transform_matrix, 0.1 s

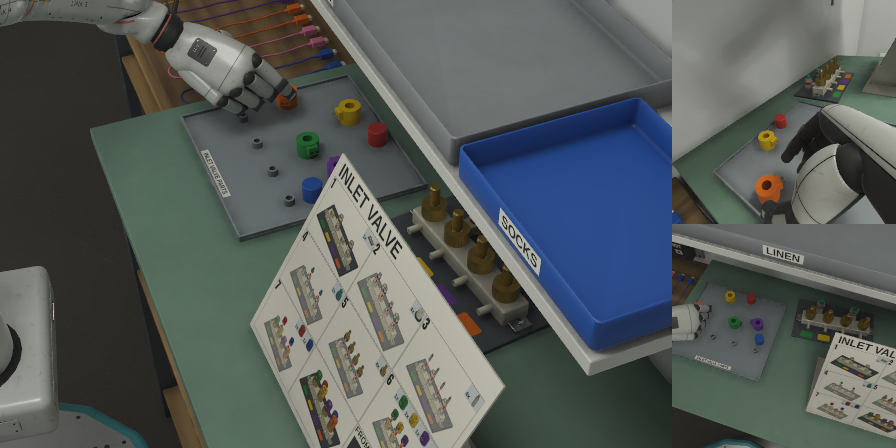R 604 387 66, 58 31 -75, 50 -87 3, 40, tips 21 24 176, 21 108 178, 9 62 105, -14 57 94, -30 56 85. Base. Camera 407 -1131 1130, 14 72 -68, 98 -22 -3
matrix: 0.644 0.495 0.583 0.604 0.388 -0.868 0.309 0.387 0.660 0.027 -0.751 0.066; gripper: 0.040; thumb: 0.021 0.024 0.176; index: 0.021 0.108 0.178; middle: 0.009 0.062 0.105; ring: -0.014 0.057 0.094; little: -0.030 0.056 0.085
base: 0.000 0.000 0.000

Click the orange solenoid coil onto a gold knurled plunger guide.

matrix: 0.644 0.495 0.583 0.605 0.388 -0.869 0.309 0.388 0.660 0.027 -0.751 0.064; gripper: 0.038; thumb: 0.021 0.027 0.176; index: 0.021 0.106 0.178; little: -0.031 0.056 0.084
